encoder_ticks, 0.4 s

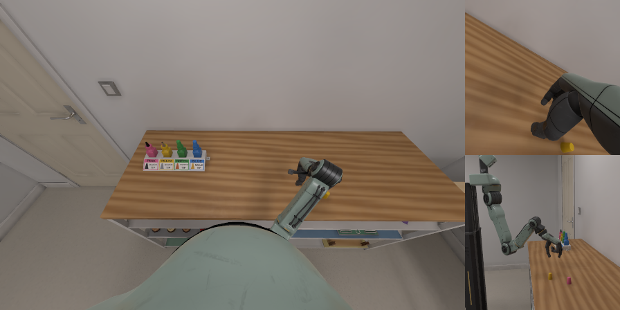R joints 40 17 117 16 -100 -18, 532 -284 105, 0 1 -100, 97 -24 0, 30, tips 19 22 149, 20 90 150, 8 52 90, -13 49 79. Torso joints 663. Base. Head 5 50. Camera 107 6 758, 64 5 -77, 8 -100 0
2504,2246,3384,2232,906,1839,30,19,22,149,20,90,150,8,52,90,-13,49,79,663,0,0,2048,2100,2621

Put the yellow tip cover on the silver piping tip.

2616,2294,3267,2259,954,1774,30,20,22,149,20,89,150,7,52,89,-13,49,79,663,0,0,2048,2102,2621
